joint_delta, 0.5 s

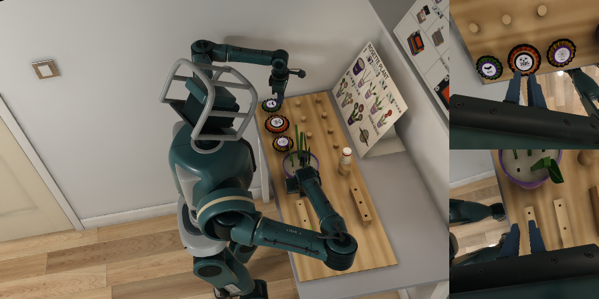R joints 88 32 -103 127 76 -56 10, 317 6 178, 2 41 -91, 100 -3 1, 17. L joints 89 91 -94 112 88 -85 -5, 352 452 199, 0 0 -100, -43 -90 0, 13. Torso joints 463. Base. Camera 49 -960 1609, 2 65 -76, 98 -15 -10

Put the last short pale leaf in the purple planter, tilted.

R514695453535550485305500 L500500500500500499500500 B500500500
